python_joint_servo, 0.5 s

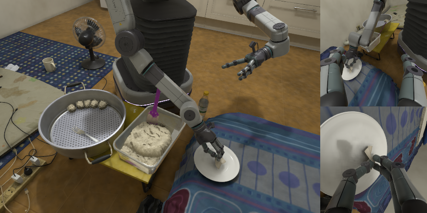R joints 50 -2 -53 42 -10 -14 35, 732 28 250, 60 38 -70, 60 37 71, 0, tips 0 -6 147, 12 6 148, -12 5 148. L joints 14 43 -3 115 105 -77 -11, 491 201 502, -6 -91 -41, -94 20 -29, 126, tips 0 75 145, 12 -74 147, -12 -74 147. Torso joints 17. Camera 1085 -425 994, -67 31 -68, 38 92 5
right.servo_j([0.876, -0.038, -0.924, 0.732, -0.179, -0.251, 0.603])
right.gripper.move(0.000)
right.move_thumb(0.000, -0.006, 0.147)
right.move_index(0.012, 0.006, 0.148)
right.move_middle(-0.012, 0.005, 0.148)
left.servo_j([0.242, 0.754, -0.056, 2.006, 1.825, -1.341, -0.194])
left.gripper.move(0.126)
left.move_thumb(0.000, 0.075, 0.145)
left.move_index(0.012, -0.074, 0.147)
left.move_middle(-0.012, -0.074, 0.147)
torso.move(0.017)

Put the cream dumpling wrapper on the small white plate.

right.servo_j([0.931, 0.014, -1.089, 0.778, 0.037, -0.391, 0.581])
right.move_thumb(0.000, 0.001, 0.144)
right.move_index(0.012, 0.000, 0.145)
right.move_middle(-0.012, -0.001, 0.145)
